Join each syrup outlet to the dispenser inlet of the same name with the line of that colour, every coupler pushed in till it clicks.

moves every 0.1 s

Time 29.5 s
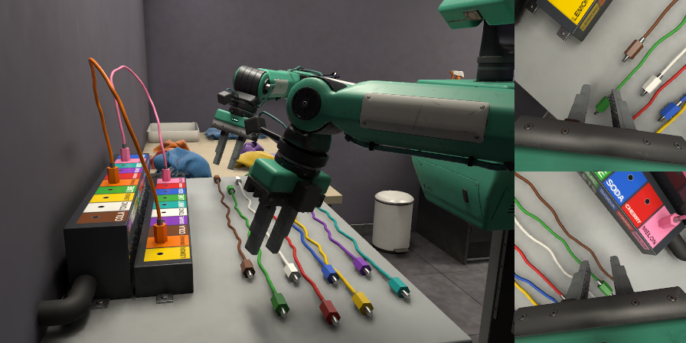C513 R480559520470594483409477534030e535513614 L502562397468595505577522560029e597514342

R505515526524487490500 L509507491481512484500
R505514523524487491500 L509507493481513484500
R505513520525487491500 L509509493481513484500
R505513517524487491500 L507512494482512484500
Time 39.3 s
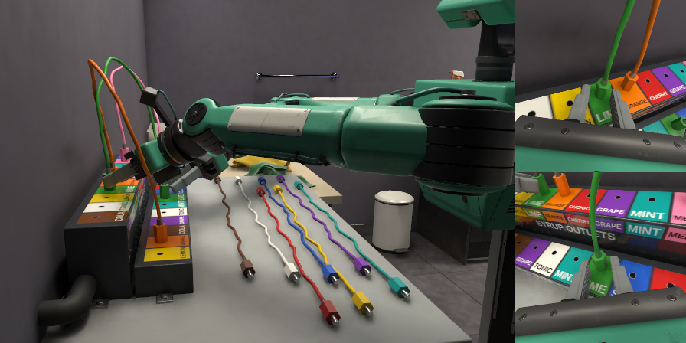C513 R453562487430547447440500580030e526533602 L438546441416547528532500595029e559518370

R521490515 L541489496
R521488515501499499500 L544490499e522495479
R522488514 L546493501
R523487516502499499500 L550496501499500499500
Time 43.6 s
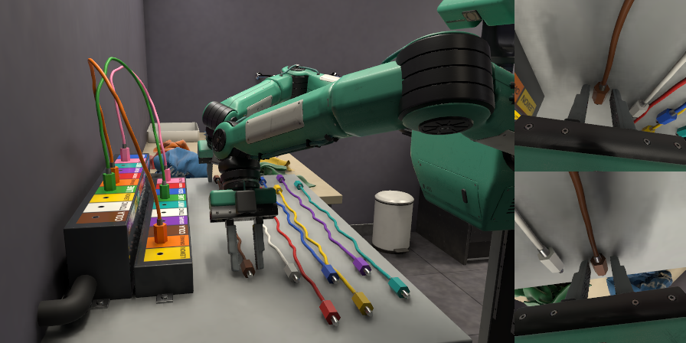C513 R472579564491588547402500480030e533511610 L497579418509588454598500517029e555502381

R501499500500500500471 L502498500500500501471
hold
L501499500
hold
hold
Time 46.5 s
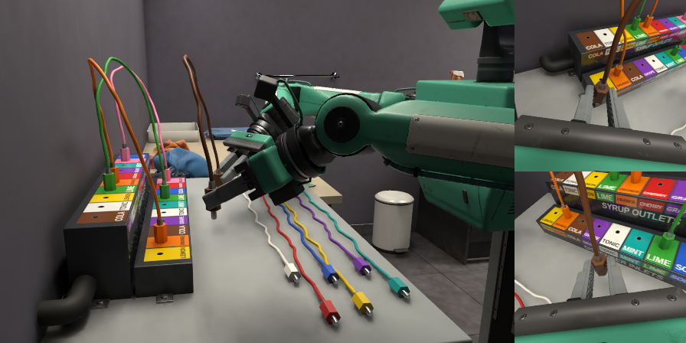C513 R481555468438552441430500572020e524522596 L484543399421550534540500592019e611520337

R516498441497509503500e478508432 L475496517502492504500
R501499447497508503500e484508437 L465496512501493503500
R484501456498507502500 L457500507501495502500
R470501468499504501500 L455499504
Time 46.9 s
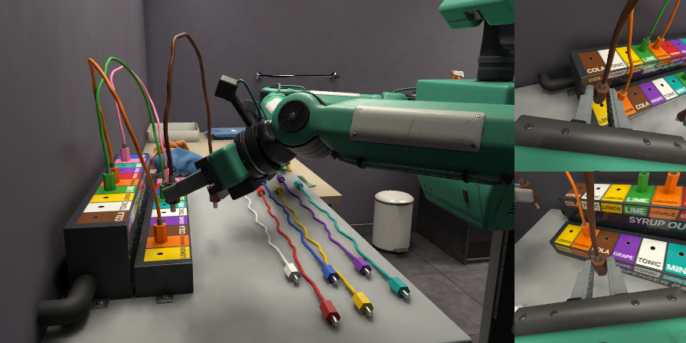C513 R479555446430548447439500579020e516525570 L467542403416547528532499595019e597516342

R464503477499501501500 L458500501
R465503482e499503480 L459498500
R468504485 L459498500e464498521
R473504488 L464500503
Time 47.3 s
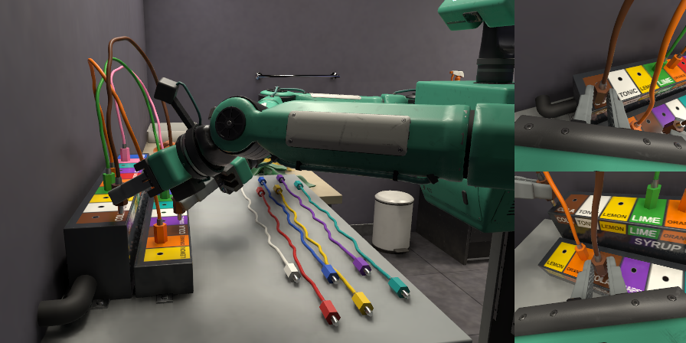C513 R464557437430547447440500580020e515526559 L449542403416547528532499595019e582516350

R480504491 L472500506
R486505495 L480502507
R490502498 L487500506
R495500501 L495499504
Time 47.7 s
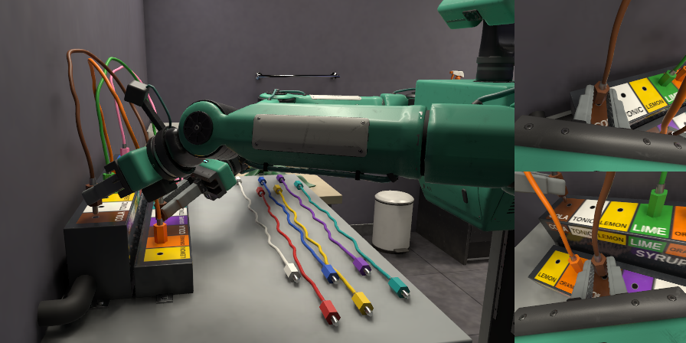C513 R458559435430547447439500580020e515528555 L440543405416547528532499595019e574516355

R500499501
hold
hold
hold
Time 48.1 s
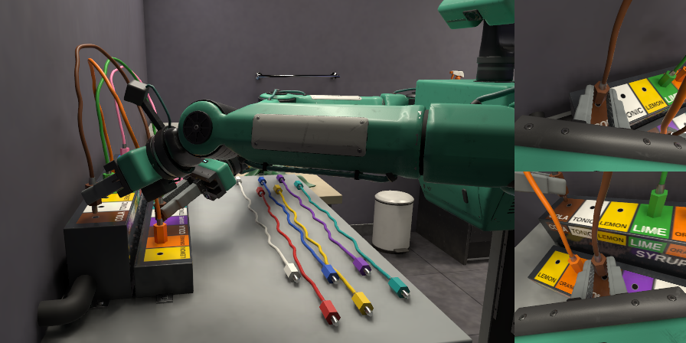C513 R458559435430547446439500579020e515528555 L441543405416547528532499595019e573517356

hold
R500498502 L501498503
R500498503
hold
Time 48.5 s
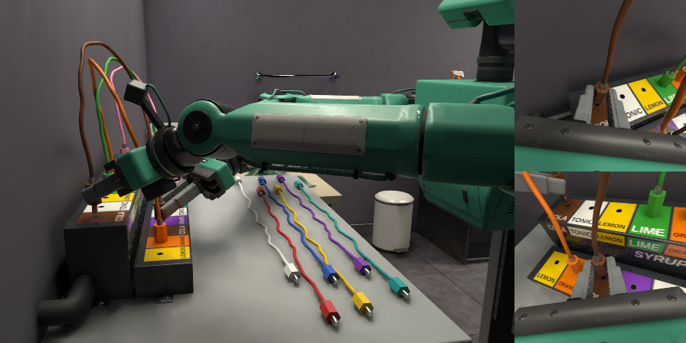C513 R457559435430547446439500579020e515528555 L440543406416547528532499595019e573516356

L501498502
hold
hold
hold
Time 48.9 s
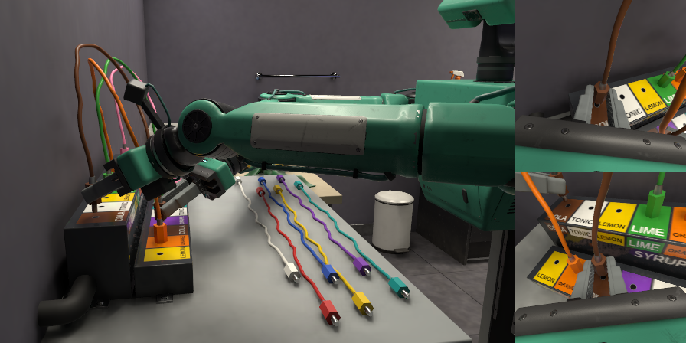C513 R457559435430547446439500579020e515528555 L440543406416547528532499595019e573516356

R502501501 L501500502
R503503501 L501502502
R502505501 L501505502
R501507501 L501507502
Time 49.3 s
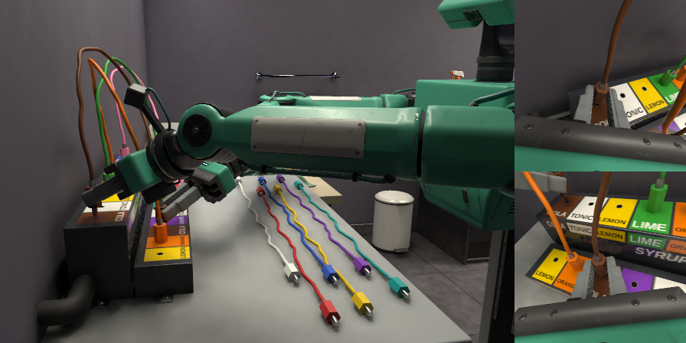C513 R458561435430547446439500579020e515529555 L440545406416547528532500595019e573517356

R501509501 L501509502
R501511501 L502511501
R501514501 L501514501
R501515501 L501515501
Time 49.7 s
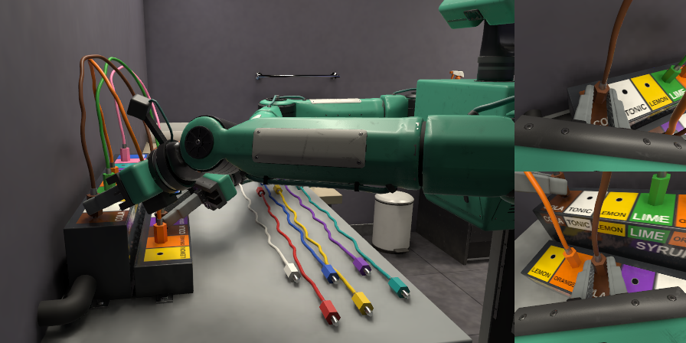C513 R458564435429545446439500580020e515532555 L440547406415545528531500595019e573519356

R501514501 L501513501
R501509501
R501504501502500498500 L501502501
R501498501 L501497501
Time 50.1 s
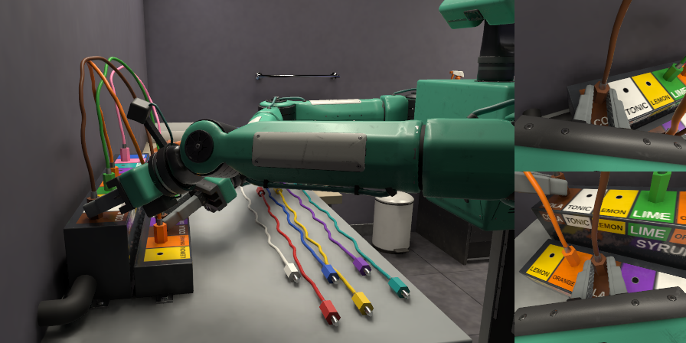C513 R458565435429546446439500579020e515533555 L440548406416546528532499595019e573519356

R501497501 L501496501499500498500
L501495502
hold
hold
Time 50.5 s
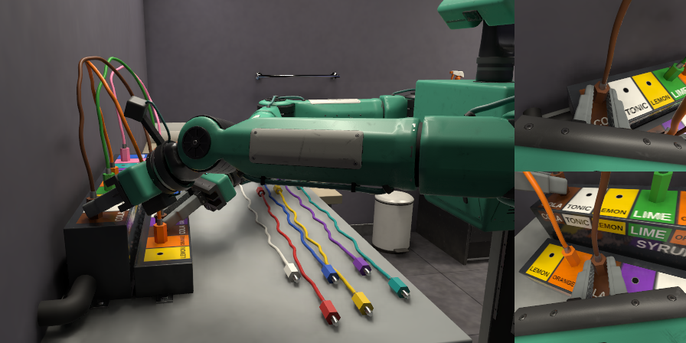C513 R458565435430547447439500580020e515532555 L440548406417548528532500595019e573519356

L502498502
hold
hold
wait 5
R501497501500500500515 L502498502500500500515
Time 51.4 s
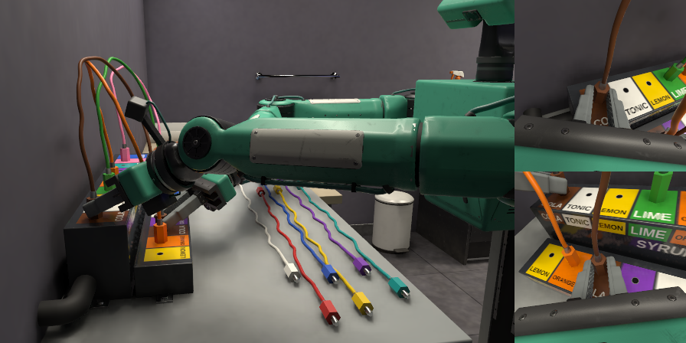C513 R458565435430548447439500580020e515532555 L440548406416547528531500595019e573519356

R501497501500500500510 L502498502500500500510
hold
L501500501
hold
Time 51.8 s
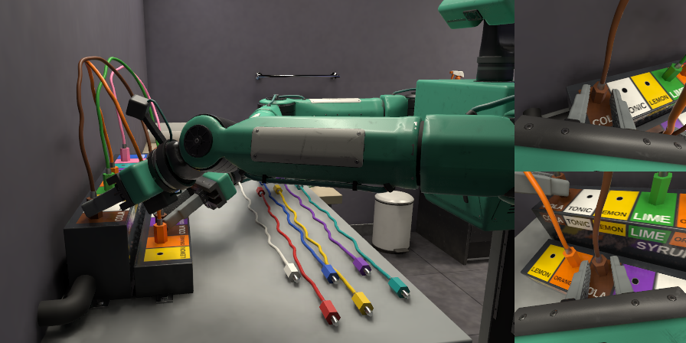C513 R458564435430548447439500580030e515532555 L441548406416547528531500595029e573519356

hold
hold
hold
hold
R507496507 L511494496
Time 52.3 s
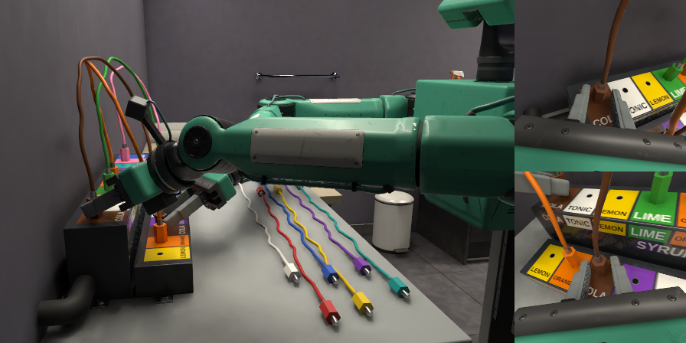C513 R458564435430548447439500580030e515532555 L440548406416547528531500595029e573519356

R514493512 L522489492
R520490515 L535486493
R522489516 L543487498
R520488517 L546490500
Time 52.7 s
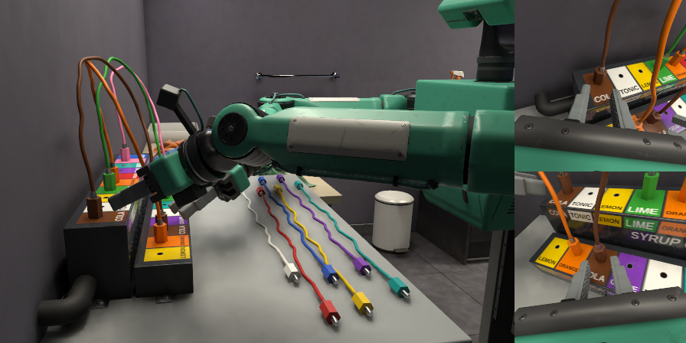C513 R465561440430547447439500580030e515531562 L454544403416547528531500595029e584517348

R520487516501499500500e501489515 L547493502e535498482
R523488518503498499500e502485516 L552496502499501499500e538501482
R527488525505498498500e503484521 L558498501498502498500e541503483
R533493536508496497500e506483532 L563501500495504495500e544503484
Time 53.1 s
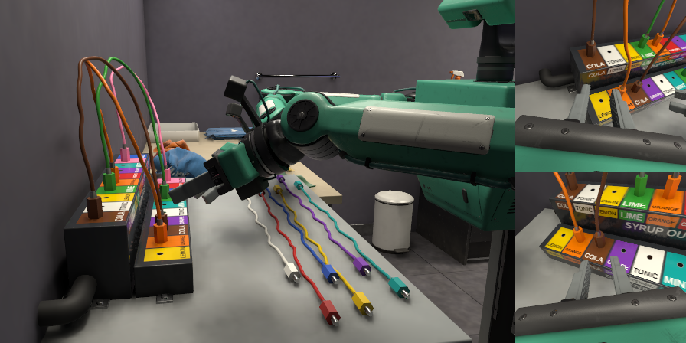C513 R475556448432550447438497578030e516525570 L476542403417548528532501595029e601518340

R537498548511494495500e509481542 L564503501493505493500e543502487
R536502557513493494500e513481548 L559507503491507492500
R535503561514493494500e517481551 L554510503489508490500
R533504562515492494500e521482551 L548512502488508489500
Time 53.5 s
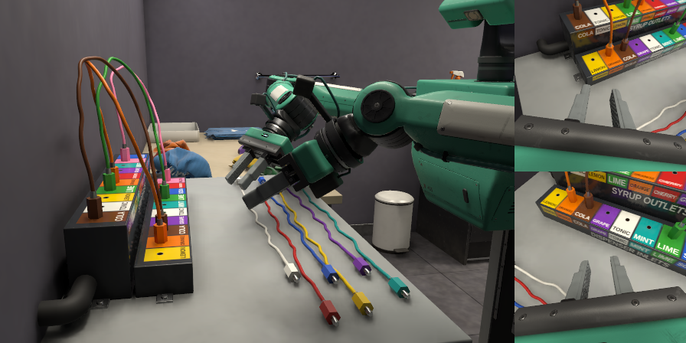C513 R491556471441564451430489571030e522517590 L501545402425560528541509591029e619519335

R531505563516491493500e524484549 L545513501488509488500
R530505564517491493500e526487547 L543515502486510487500
R531506565519490492500e528488544 L542515502485511486500
R530507565521489491500e528490540 L540516502483512485500
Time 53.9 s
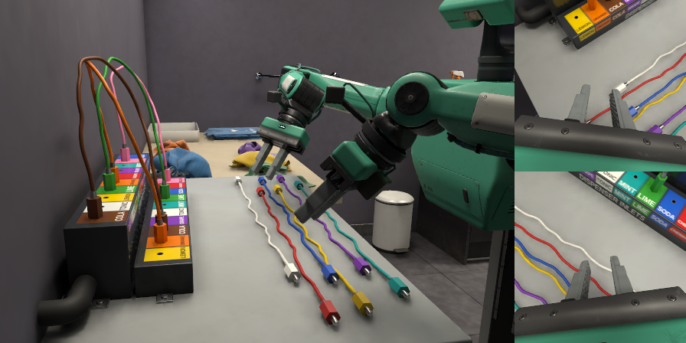C513 R505558497454580462420481556030e534511611 L520551402441577523555518581029e625520334

R529507564522489491500e527493535 L539518501482513483500
R527507560523488491500e523494527 L537518501481513482500
R526507556524487490500e518496519 L535518501480513482500
R523507550524487490500e512495511 L531516501480514482500
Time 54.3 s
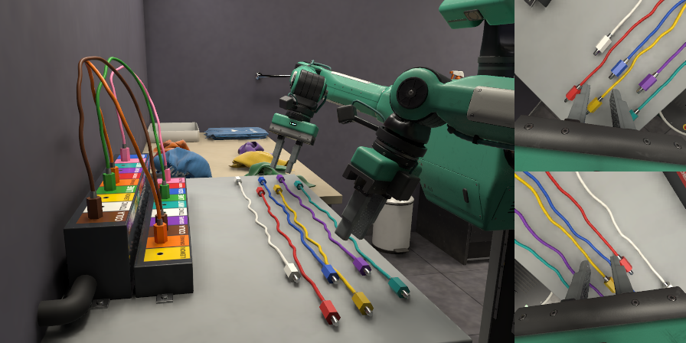C513 R517562523470594484409477534030e545508623 L536559402464593508574523563029e622517335

R520507544524488490500e505493503 L528515500480514482500
R517508537524488490500 L525515500480514482500
R516509532524487490500 L522514500480514482500
R514512528525487491500 L520515500480514482500
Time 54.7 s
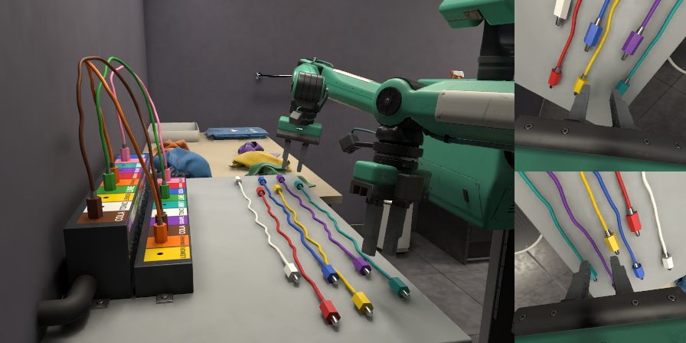C513 R525566539485598513402484509030e545506624 L546566402488598484590517539029e610511338

R512514524524488491500 L518514500480513483500
R510513519521489492500e485495479 L515512500483511485500
R508511514517491493500e488490480 L511510500486509488500e469490515
R506507510512494495500e492488483 L508507500490507491500
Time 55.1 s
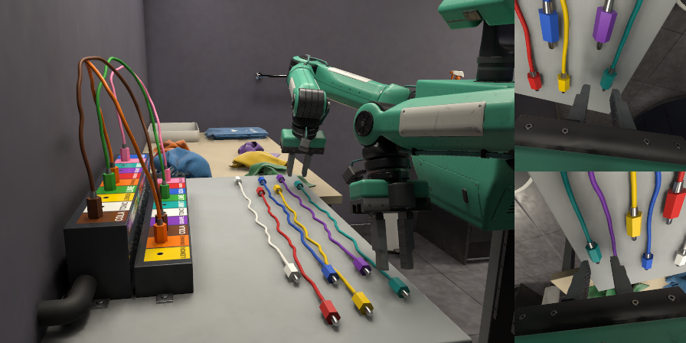C513 R529572547492591540401496489030e540503616 L552572402504591460598504520029e595507345

R504504506508496497500e494490487 L506504500493505494500
R503502503505498499500e496494493
R501500501502499500500
L501499501500500500500
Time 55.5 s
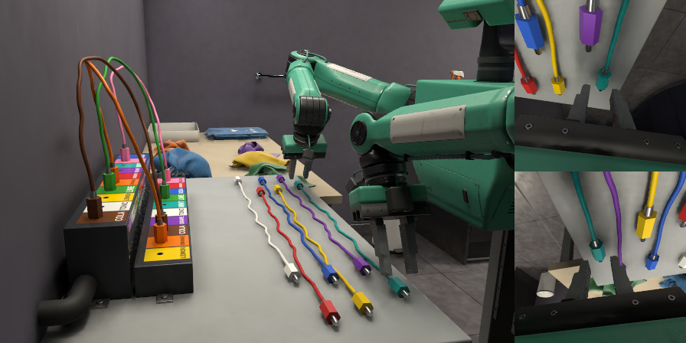C513 R530573549493588547401500485030e538500612 L553573402507588454599500516029e591506347

R501499500
hold
hold
R501500500 L501500499
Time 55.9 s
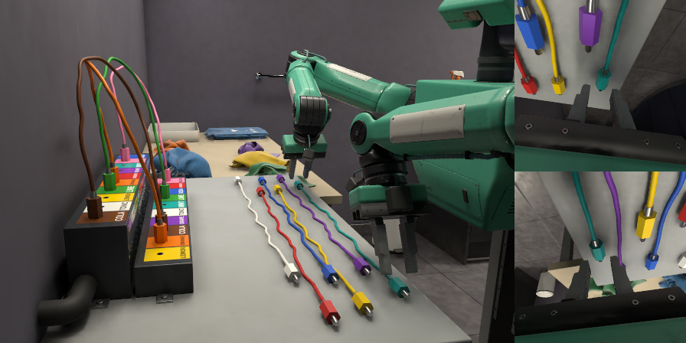C513 R530573549493588547401500485030e538500612 L553573402507588454599500515029e591506347

hold
R501500500 L501500500
hold
hold
R502506499 L502506502
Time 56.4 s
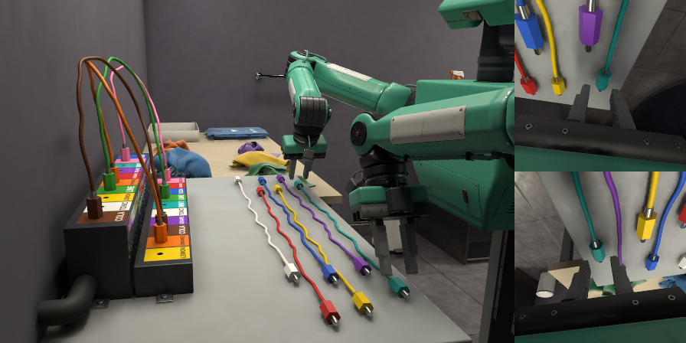C513 R530573549493588547401500485030e538500612 L553574402507588454599500516029e591506347

R503512499 L502512503500499500500
R502514499 L501513502
R501512500 L501511501
R501507501 L502507500
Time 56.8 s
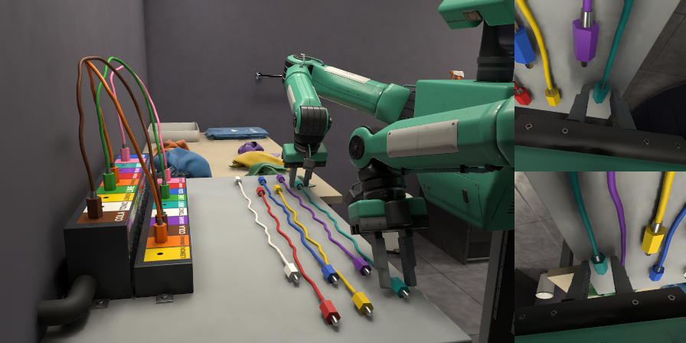C513 R530579548493588547401500485030e536503611 L554579402508588454599500516029e589508347

hold
hold
R501499500500500500471 L501499501500500500470
hold
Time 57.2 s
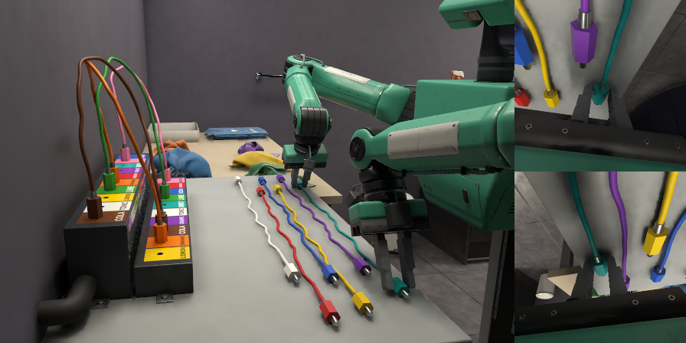C513 R530579548493588547401500485020e536504611 L554579402508588454599500516020e589509347

hold
hold
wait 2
R501486500493500499500 L500485501506500502500
R500473499486501498500 L499472502513499503500
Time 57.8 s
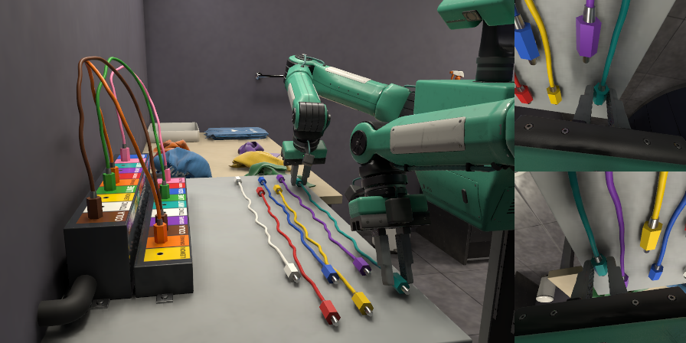C513 R530576548494591541401500485020e538503613 L553576403507591459599500516019e592508346

R497470499480504498500 L496469504520496504500
R491476498476507498500e533509540 L490475505524493505500e537506485
R485481498474509497500e534514539 L484480506526491506500e534509487
R483483498473510497500e533518535 L481483507526489508500e529512489
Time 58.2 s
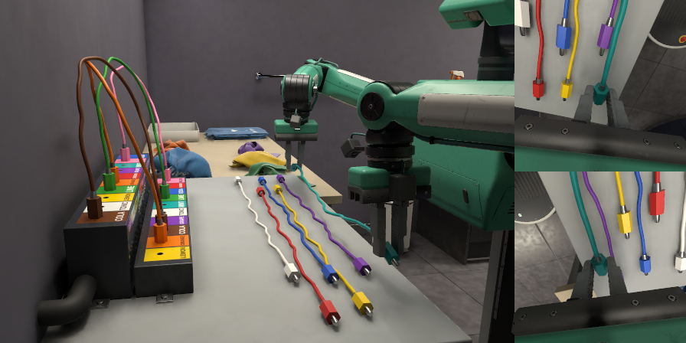C513 R525566547500600507400500496020e552506630 L548565405502600495596500527019e607510339

R480483498473511499500 L479486508525488509500
R477483498474512501500 L476488509524488510500
R472484498474514502500 L471490510523487511500
R469484498475515504500 L467491510522486511500
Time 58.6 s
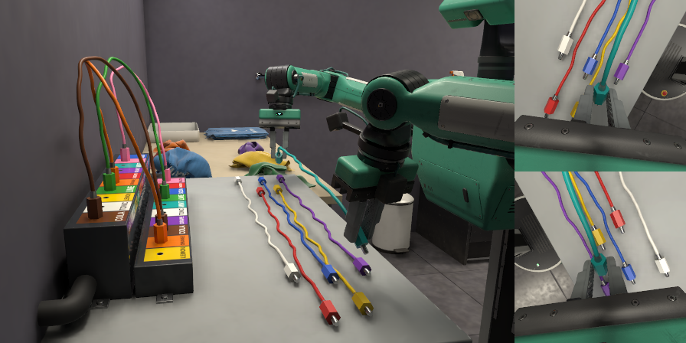C513 R514559547495595468401500515020e565515641 L537560409485595528589500545019e616516336

R467484498476515505500 L464491512521485512500
R465483497476516506500 L462492514521484514500
R465483495477516507500 L460493516519483515500e500506499
R464483492478517508500 L458493518518482516500e494503501
